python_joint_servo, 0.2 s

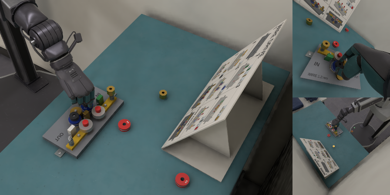R joints 5 80 29 1 -43 0, 659 -31 61, -1 1 -100, 100 -8 -1, 4, tips 15 30 121, 15 66 123, 7 31 72, -8 28 65, -17 31 57. Torso joints 703. Base. Camera 1230 -417 890, -41 48 -77, 75 66 1
arm.servo_j([0.081, 1.392, 0.029, 0.016, -0.758, -0.003])
arm.gripper.move(0.004)
arm.move_thumb(0.015, 0.030, 0.121)
arm.move_index(0.015, 0.066, 0.123)
arm.move_middle(0.007, 0.031, 0.072)
arm.move_ring(-0.008, 0.028, 0.065)
arm.move_little(-0.017, 0.031, 0.057)
torso.move(0.703)
base.move(0.000, 0.000, 0.000)

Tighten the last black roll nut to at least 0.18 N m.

arm.servo_j([-0.021, 1.392, 0.034, -0.418, -0.866, 0.736])
arm.gripper.move(0.000)
arm.move_thumb(0.017, 0.045, 0.116)
arm.move_index(0.017, 0.050, 0.119)
arm.move_middle(0.007, 0.032, 0.071)
arm.move_ring(-0.008, 0.028, 0.064)
